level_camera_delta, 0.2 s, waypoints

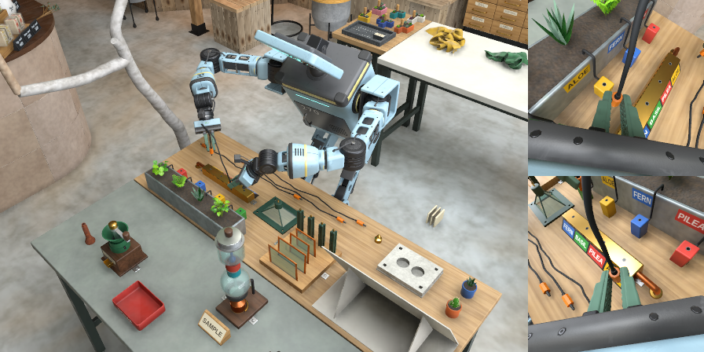R -288 1343 1717, 14 67 -73, -98 -1 -20, 14. L -186 1337 1482, -70 68 22, 30 0 95, 14. Base. Camera 1445, -3 66 75, 100 5 0

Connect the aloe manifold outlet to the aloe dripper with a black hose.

R501512497499500500486 L497512501501500502486 B500500500
